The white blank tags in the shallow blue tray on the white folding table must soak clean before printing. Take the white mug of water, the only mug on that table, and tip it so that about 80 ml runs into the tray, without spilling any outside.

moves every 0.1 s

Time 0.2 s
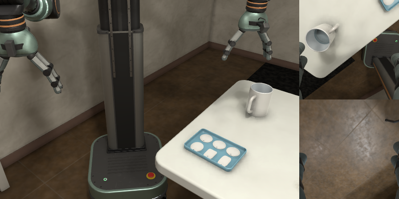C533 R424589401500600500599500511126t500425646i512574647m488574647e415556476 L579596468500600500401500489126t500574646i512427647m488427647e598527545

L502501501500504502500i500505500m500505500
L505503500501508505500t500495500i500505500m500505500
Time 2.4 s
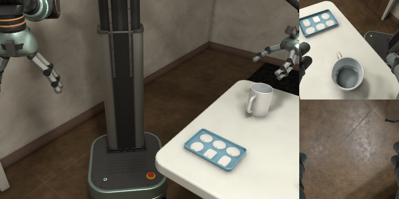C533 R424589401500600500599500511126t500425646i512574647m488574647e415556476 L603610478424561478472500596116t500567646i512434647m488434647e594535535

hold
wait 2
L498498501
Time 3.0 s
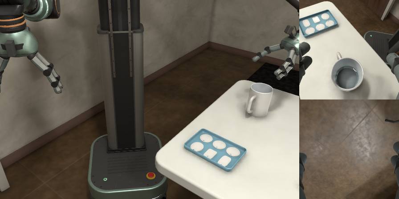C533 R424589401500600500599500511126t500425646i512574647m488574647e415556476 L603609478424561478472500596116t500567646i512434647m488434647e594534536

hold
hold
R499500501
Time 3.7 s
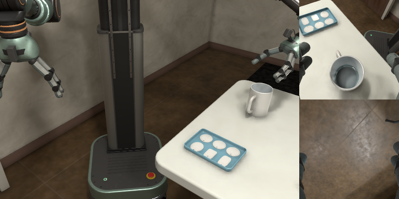C533 R424593401500600500599500511126t500425646i512574647m488574647e415560476 L603613478424562478472500596116t500567646i512434647m488434647e594538536

R499527501e500523501 L499526500e497526494
R499527501e500523501 L498526501e497526495
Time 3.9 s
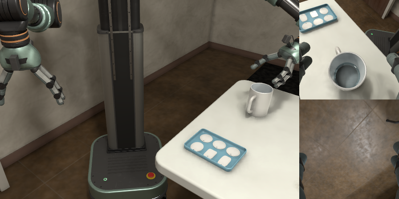C533 R424599401500600500599500511126t500425646i512574647m488574647e415564476 L603619478424561478472500596116t500567646i512434647m488434647e593544535

R499522500e500521500 L499522501e499523497
R499520501e500521499 L499519501e500521499
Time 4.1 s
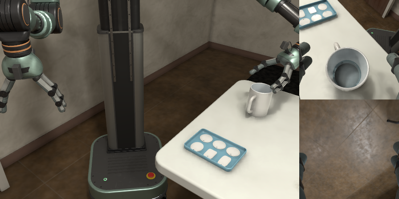C533 R424604401500600500599500511126t500425646i512574647m488574647e415569476 L603624478424561478472500596116t500567646i512434647m488434647e593549534

R499519501e500521499 L499519501e500521500
R499519501e500521499 L499519501e500521500
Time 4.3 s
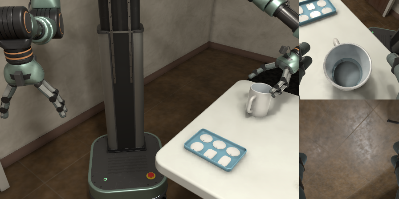C533 R424608401500600500599500511126t500425646i512574647m488574647e415573476 L603628478424561478472500596116t500567646i512434647m488434647e593553535

R499520501e500521499 L499519501e500522499
R499521501e500521499 L499520501e500522499
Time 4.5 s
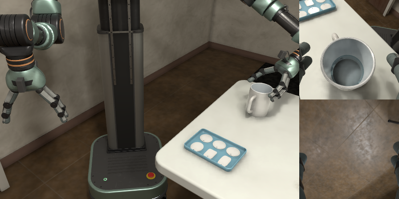C533 R424612401500600500599500511126t500425646i512574647m488574647e415578476 L603633478424561478472500596116t500567646i512434647m488434647e593557535

R499521501e500521499 L499520501e500522499
R499519501e500521498 L499518501e501521501
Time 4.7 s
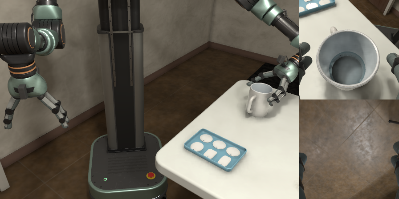C533 R424617401500600500599500511126t500425646i512574647m488574647e415582476 L603637478424561478472500596116t500567646i512434647m488434647e593562535

R499513501e500520497 L499513501e503517505
R499505500 L499506501
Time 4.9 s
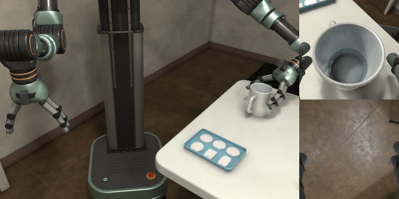C533 R424620401500600500599500511126t500425646i512574647m488574647e415587476 L603641478424562478472500596116t500567646i512434647m488434647e594566536

hold
hold
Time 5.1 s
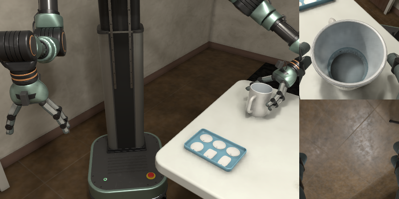C533 R424620401500600500599500511126t500425646i512574647m488574647e415587476 L603641478424561478472500596116t500567646i512434647m488434647e594566536

R498501502 L498499501
hold
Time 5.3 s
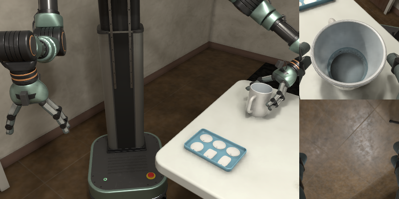C533 R424620401500600500599500511126t500425646i512574647m488574647e415587476 L603641478424561478472500596116t500567646i512434647m488434647e594566536

Lt500497500i500503500m500503500
L501500501t500494500i500505500m500505500
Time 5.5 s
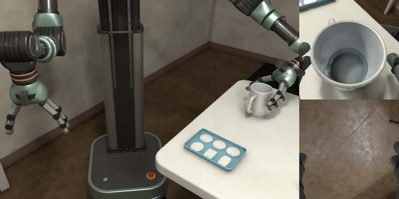C533 R424620401500600500599500511126t500425646i512574647m488574647e415587476 L603641478424561478472500596116t500567646i512434647m488434647e594566536

L503502501i500505500m500505500
Li500505500m500505500
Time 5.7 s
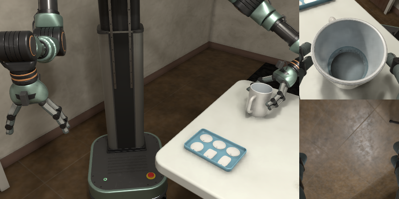C533 R424620401500600500599500511126t500425646i512574647m488574647e415587476 L604642478424561478472500596107t500562646i512439647m488439647e594567535

Lt500498500i500505500m500505500
Li500505500m500505500
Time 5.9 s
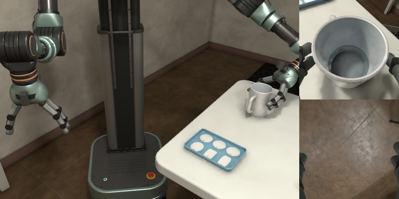C533 R424620401500600500599500511126t500425646i512574647m488574647e415587476 L604642478424561478472500596103t500561646i512441647m488441647e594567534

Lt500498500i500505500m500505500
Lt500497500i500505500m500505500
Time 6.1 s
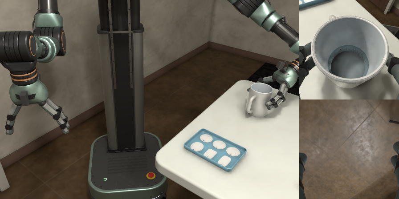C533 R424620401500600500599500511126t500425646i512574647m488574647e415588476 L604642478424561478472500596099t500560646i512444647m488444647e594567534

Lt500496500i500505500m500505500
Lt500496500i500505500m500505500
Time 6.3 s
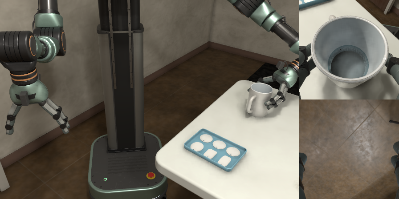C533 R424620401500600500599500511126t500425646i512574647m488574647e415588476 L604642478424561478472500596094t500558646i512447647m488447647e594567534

Lt500496500i500505500m500505500
Lt500496500i500505500m500505500
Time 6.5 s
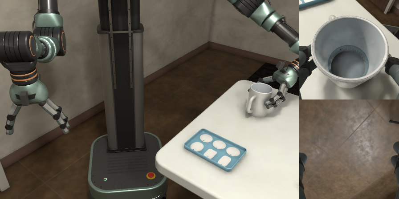C533 R424621401500600500599500511126t500425646i512574647m488574647e415588476 L604642478424561478472500596088t500555646i512450646m488450646e594567534

Lt500496500i500505500m500505500
Lt500496500i500505500m500505500
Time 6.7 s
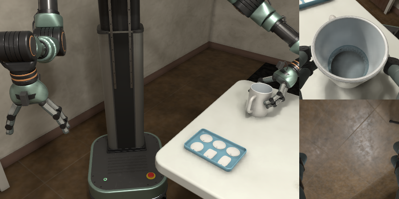C533 R424620401500600500599500511126t500425646i512574647m488574647e415588476 L604642478424561478472500596085t500554646i512452646m488452646e594567534

Lt500496500i500505500m500505500
Lt500496500i500500501m500501500
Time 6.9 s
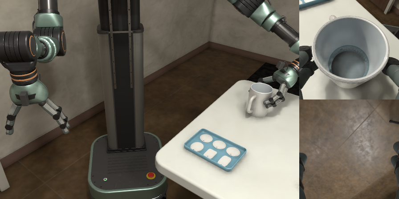C533 R424621401500600500599500511126t500425646i512574647m488574647e415588476 L604642478424562478472500596079t500551646i512454646m488455646e594567534

Lt500496500i500499500m500499500
Lt500496500
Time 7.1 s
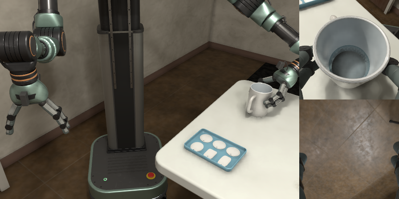C533 R424621401500600500599500511126t500425646i512574647m488574647e415588476 L604642478424561478472500596078t500549646i512454647m488455646e594567534

Lt500491500i500508500m500509500
L499499500t500478497i500518498m500519498
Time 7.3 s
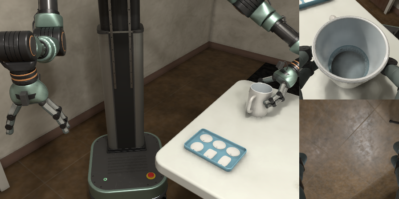C533 R424620401500600500599500511126t500425646i512574647m488574647e415588476 L604642478424561478472500596076t500547646i512454647m488455647e594567534

Lt500466493i500528496m500528496
Lt500465492m500527495
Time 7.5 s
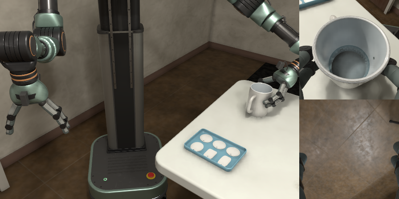C533 R424621401500600500599500511126t500425646i512574647m488574647e415588476 L604642478424561478472500596073t500546646i512456647m488457646e594567534

Lt500463491i500529495m500529495
hold
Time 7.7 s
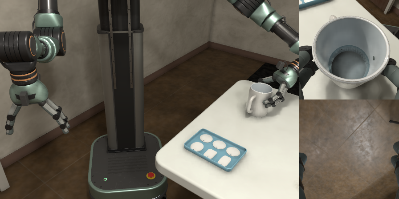C533 R424621401500600500599500511126t500425646i512574647m488574647e415588476 L604642478424562478472500596072t500546645i512457647m488457646e593567534

hold
L499494500
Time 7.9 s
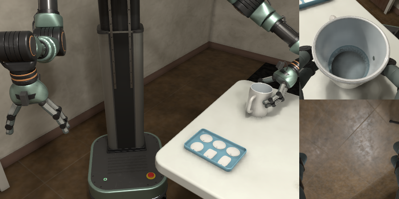C533 R424620401500600500599500511126t500425646i512574647m488574647e415588476 L604642478424562478472500596072t500546645i512457647m488457646e593567534

L499489499
L497481494
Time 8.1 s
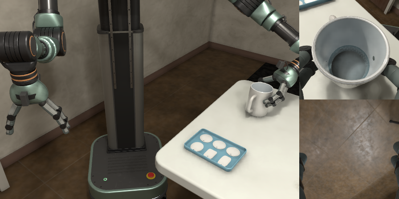C533 R424621401500600500599500511126t500425646i512574647m488574647e415588476 L604641477424562478472500596072t500546645i512457647m488457646e594566535

L494475487
L490473475
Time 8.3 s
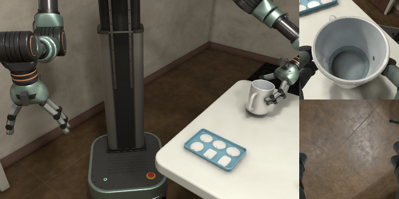C533 R424620401500600500599500511126t500425646i512574647m488574647e415588476 L604638476424562478472500596072t500546645i512457647m488457646e596564537

L487476464
L485483455
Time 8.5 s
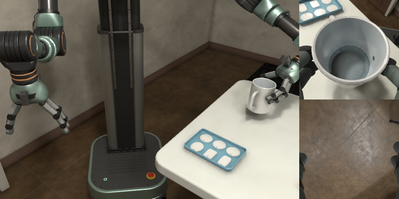C533 R424620401500600500599500511126t500425646i512574647m488574647e415588476 L602633470425562478472500596072t500546645i512457647m488457646e596563535

L484490452499500500500
L483494451498500497500
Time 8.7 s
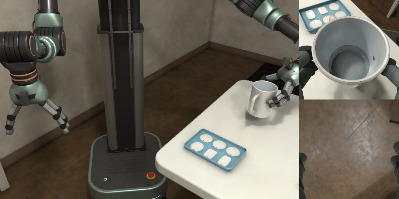C533 R424621401500600500599500511126t500425646i512574647m488574647e415588476 L598630458424562478472500596072t500546645i512457647m488457646e594567529

L483496452496500492500
L482497453494499487500
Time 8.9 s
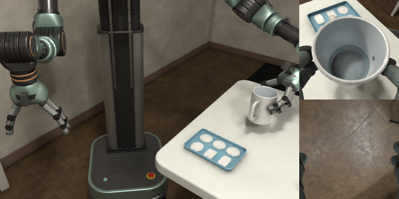C533 R424621401500600500599500511126t500425646i512574647m488574647e415588476 L595630447427565477472504596072t500546645i512457647m488457646e591569523

L482499454492499484500
L482500453491500481500
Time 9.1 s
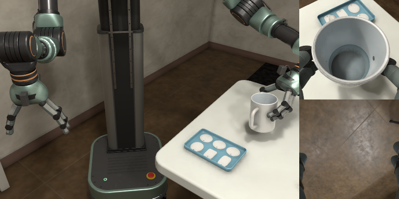C533 R424621401500600500599500511126t500425646i512574647m488574647e415588476 L591630438435571473473511596072t500546645i512457647m488457646e589572521

L482500453490500479500
L482500455490500478500
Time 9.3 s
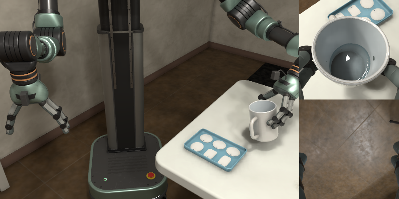C533 R424620401500600500599500511126t500425646i512574647m488574647e415588476 L589631430443576470475519595072t500546645i512457647m488457646e586574518

L484501460491500479500
L487500467492499483500
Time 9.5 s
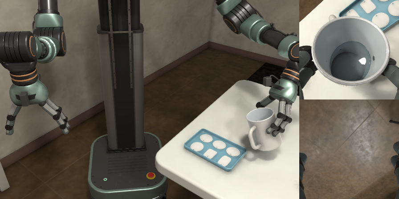C533 R424621401500600500599500511126t500425646i512574647m488574647e415588476 L585632419458583464480530593072t500546645i512457647m488457646e581578515

L489499474493499487500
L492499484495500491500
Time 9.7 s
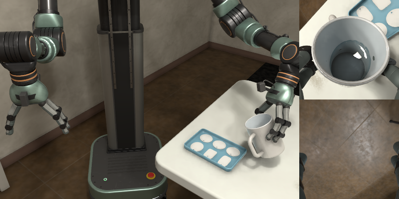C533 R424621401500600500599500511126t500425646i512574647m488574647e415588476 L583633413466585459482537591072t500546645i512457647m488457646e578580513

L495498490497500494500
hold
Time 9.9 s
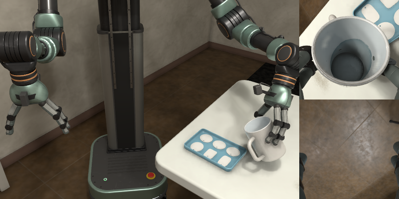C533 R424621401500600500599500511126t500425646i512574647m488574647e415588476 L582633410470585458484539591072t500546645i512457647m488457646e576581511

L498497500499500499500
hold
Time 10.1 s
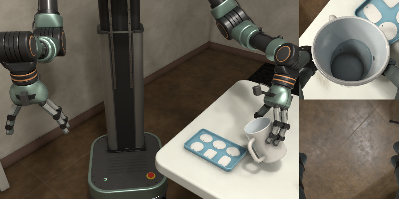C533 R424621401500600500599500511126t500425646i512574647m488574647e415588476 L582633410471585457484540590072t500546645i512457647m488457646e576582511

hold
L497497502498500496500
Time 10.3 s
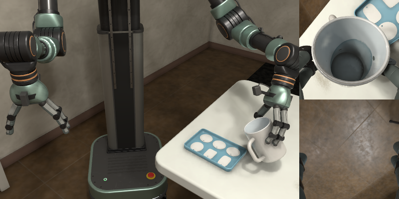C533 R424621401500600500599500511126t500425646i512574647m488574647e415588476 L582633410471585457484540590072t500546645i512457647m488457646e576582512

L494498503497500491500
L490502505495499486500
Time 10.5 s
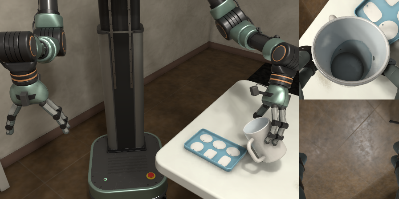C533 R424621401500600500599500511126t500425646i512574647m488574647e415588476 L582633410474586456486542590072t500546645i512457647m488457646e575583514

L488505506494499483500
L486509507493499482500
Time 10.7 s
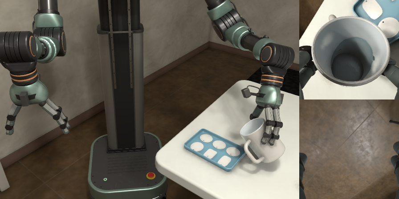C533 R424621401500600500599500511126t500425646i512574647m488574647e415588476 L580635411486587452491547588072t500546645i512457647m488457646e572586518

L487511506492499482500
L488511506492499482500
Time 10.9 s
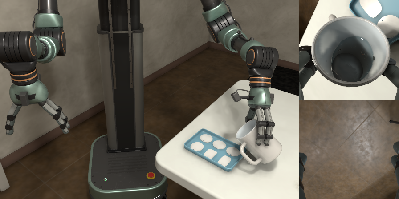C533 R424621401500600500599500511126t500425646i512574647m488574647e415588476 L578637412494586449495551586072t500546645i512457647m488457646e567589522

L488509506492500483500
L489505505493500485500
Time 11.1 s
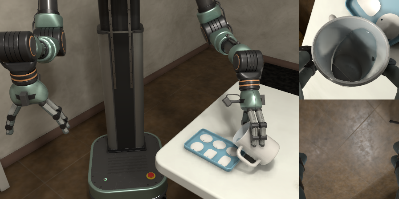C533 R424621401500600500599500511126t500425646i512574647m488574647e415588476 L575640413507582443503557582072t500546645i512457647m488457646e561593526

L492502505495500488500
L495499503497500492500
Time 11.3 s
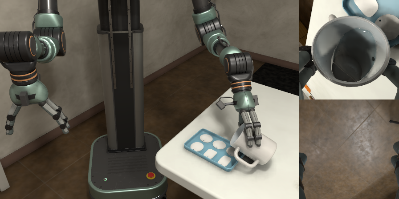C533 R424621401500600500599500511126t500425646i512574647m488574647e415588476 L574641413514579440508560580072t500546645i512457647m488457646e557595528

L497498502498500496500
L498498502499500498500
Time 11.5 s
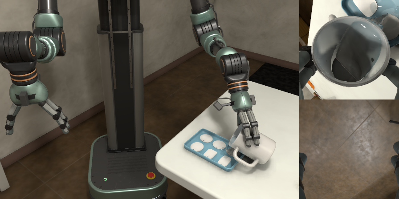C533 R424621401500600500599500511126t500425646i512574647m488574647e415588476 L573641413517577439510560579072t500546645i512457647m488457646e555595529

L499498502499500498500
L499498502499500498500
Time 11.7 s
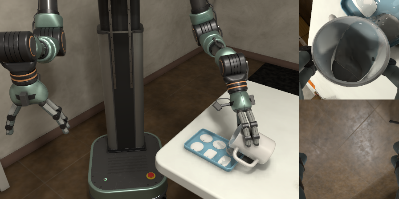C533 R424621401500600500599500511126t500425646i512574647m488574647e415588476 L573641414518577439511561579072t500546645i512457647m488457646e555596529

L498498502499500498500
L498497502499500498500
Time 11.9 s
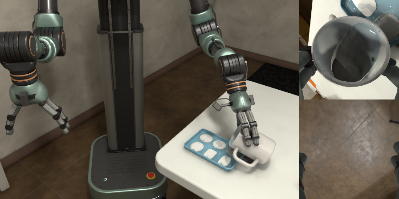C533 R424621401500600500599500511126t500425646i512574647m488574647e415588476 L573641414519576438512561579072t500546645i512457647m488457646e554596530

L498497501499500498500
L498497501499500498500
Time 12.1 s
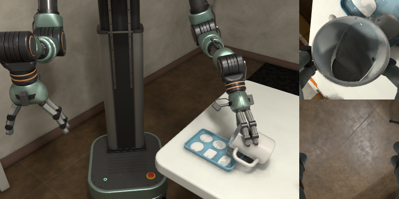C533 R424621401500600500599500511126t500425646i512574647m488574647e415588476 L573641414520576438513561578072t500546645i512457647m488457646e553596530

L498498502499500498500
L498497502498500498500
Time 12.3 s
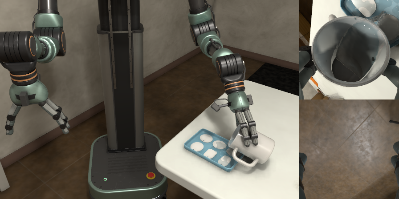C533 R424621401500600500599500511126t500425646i512574647m488574647e415588476 L573641414521575437513561578072t500546645i512457647m488457646e553596530

L498497502498500498500
L498497502499500498500
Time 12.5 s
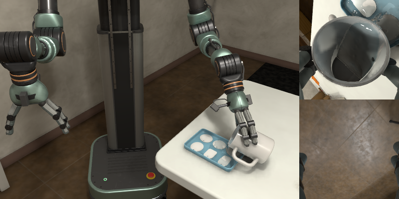C533 R424621401500600500599500511126t500425646i512574647m488574647e415588476 L573641414521574437514562577072t500546645i512457647m488457646e552597531

L498498502499500497500
hold
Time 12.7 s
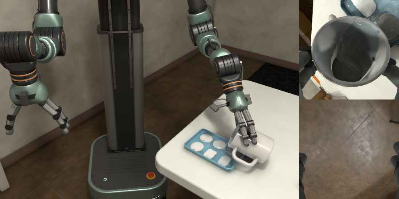C533 R424621401500600500599500511126t500425646i512574647m488574647e415588476 L572641414522574436515562577072t500546645i512457647m488457646e551597531

L498498501499500498500
L499497501499500498500
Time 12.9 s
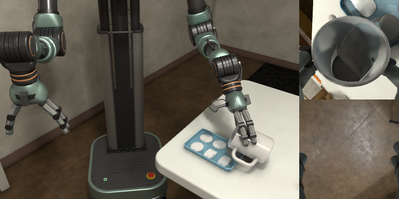C533 R424621401500600500599500511126t500425646i512574647m488574647e415588476 L572641414523573436516562577072t500546645i512457647m488457646e551597531

L498498502499500498500
L498498502499500498500
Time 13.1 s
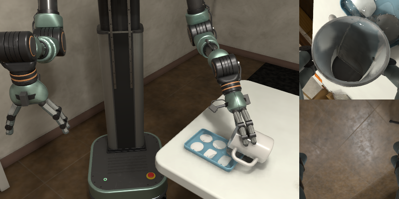C533 R424621401500600500599500511126t500425646i512574647m488574647e415588476 L572641414524572435517562576072t500546645i512457647m488457646e550597531

L498498502499500497500
hold
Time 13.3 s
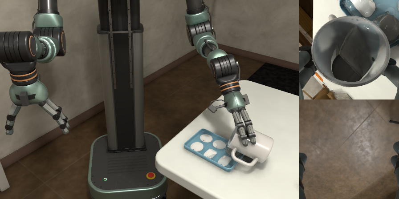C533 R424621401500600500599500511126t500425646i512574647m488574647e415588476 L572641414526572435518562576072t500546645i512457647m488457646e549597532

L498497502498500498500
L498497502498500498500
